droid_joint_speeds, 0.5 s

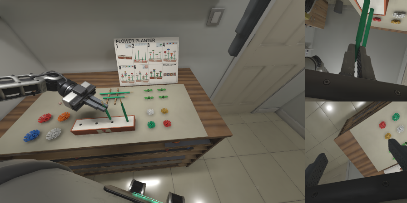R joints 148 35 -106 104 -41 98 -114, 318 -123 409, 0 0 -100, 0 100 0, 110. L joints 83 91 -105 105 -25 71 -106, 316 277 152, -6 -91 -40, 100 -6 0, 7. Torso joints 437. Base. Camera 116 20 469, 65 17 -74, 26 -97 0

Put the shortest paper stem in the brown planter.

[0.00, 0.00, 0.00, 0.00, 0.00, 0.00, 0.00, 0.00, -0.05, -0.02, -0.04, -0.02, 0.04, -0.01, -0.11, 1.00, 0.000, 0.000, 0.000, 0.000]
